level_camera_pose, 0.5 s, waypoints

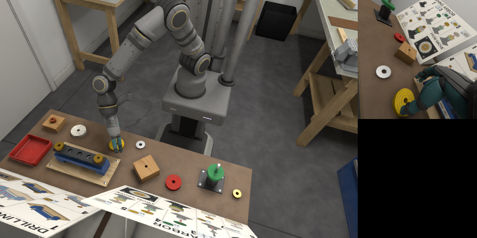R -166 690 454, 1 100 0, 24 0 -97, 68, tips 13 -1 105, 20 80 106, 6 80 105. Base. Camera 740, 7 77 64, 100 -9 0
R458673364501600500524500403068t500500500i500500500m500500500 B500500500

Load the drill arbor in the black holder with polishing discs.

R455675366500600500522500402069
